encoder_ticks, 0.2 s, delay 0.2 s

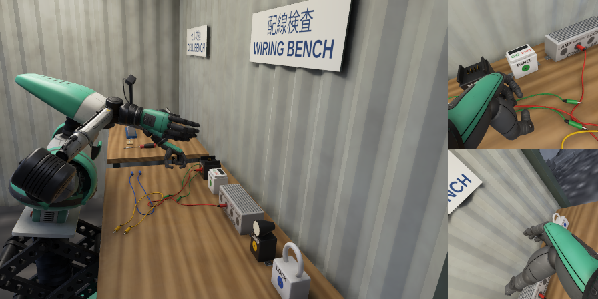R joints 14 111 51 141 68 -87 164, 445 -236 406, 92 34 -21, 33 -94 -8, 96, tips 15 -12 123, 21 106 124, 4 106 125, -13 107 122, -28 104 102. L joints 128 74 -110 130 -101 49 -114, 482 140 94, -3 -42 -91, -100 8 0, 14, tips 17 -27 106, 17 -68 108, 7 -44 74, -10 -40 66, -22 -39 59. Torso joints 176. Base. Camera 242 -1192 625, 32 90 -30, 95 -32 5
2205,3306,2627,3648,2823,1063,3910,96,15,-12,123,21,106,124,4,106,125,-13,107,122,-28,104,102,3508,2888,792,3525,904,2608,746,14,17,-27,106,17,-68,108,7,-44,74,-10,-40,66,-22,-39,59,176,0,0,2048

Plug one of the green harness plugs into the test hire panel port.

2207,3306,2629,3647,2825,1062,3908,96,15,-12,123,21,106,124,4,106,125,-13,107,122,-28,104,102,3422,2714,791,3414,1084,2474,437,14,17,-26,106,17,-68,108,7,-44,74,-10,-40,65,-21,-38,59,176,0,0,2048
